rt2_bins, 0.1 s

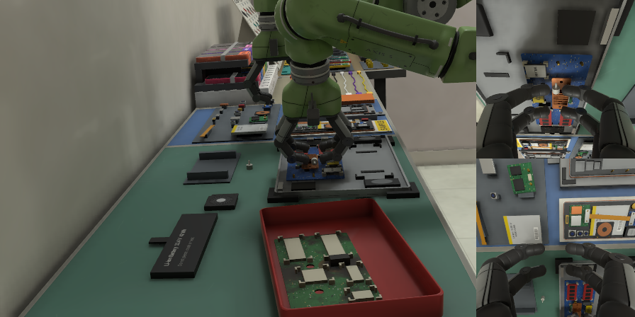R 481 -153 75, 0 0 -100, -100 1 0, 28, tips 19 -22 131, 18 22 131, -18 22 131, -18 -22 130. L 416 85 27, 0 -27 -96, 100 -1 0, 15, tips 18 16 131, 18 -16 131, -18 -16 130, -18 16 131. Base. Camera 419 1044 324, 12 -95 -29, -99 -10 -8

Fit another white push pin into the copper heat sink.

0 128 128 128 128 128 128 200 128 128 128 128 128 128 128 128 128 128 128 128 128 128 128 128 128 128 237 128 124 128 128 132 128 128 132 128 128 124 128 128 128 128
